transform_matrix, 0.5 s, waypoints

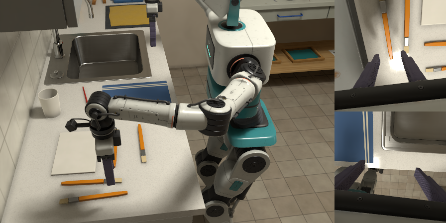R 363 -277 191, 0 1 -100, 0 -100 -1, 128. L 501 473 103, -1 -1 -100, 13 -99 1, 54. Base. Camera 354 1242 923, -3 -79 -61, -100 4 0
right matrix: 1.000 0.001 -0.004 0.363 0.001 -1.000 0.007 -0.277 -0.004 -0.007 -1.000 0.191; gripper: 0.128
left matrix: 0.992 0.126 -0.014 0.501 0.126 -0.992 -0.009 0.473 -0.015 0.007 -1.000 0.103; gripper: 0.054
base: 0.000 0.000 0.000

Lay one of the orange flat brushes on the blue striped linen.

right matrix: 1.000 0.000 0.000 0.387 0.000 -1.000 0.000 -0.332 0.000 0.000 -1.000 0.193
left matrix: 0.992 0.126 -0.005 0.553 0.126 -0.992 0.000 0.478 -0.005 0.000 -1.000 0.064; gripper: 0.042
